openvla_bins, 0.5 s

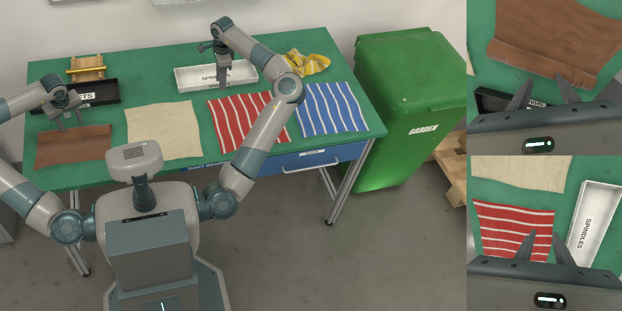R -50 -293 1731, -5 60 80, -24 -78 57, 43. L -629 -121 1679, -10 43 90, -78 53 -34, 60. Base. Camera 2195, 5 -60 -80

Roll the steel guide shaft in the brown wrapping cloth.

128 128 128 128 128 128 85 130 137 123 128 128 128 120 128 128 128
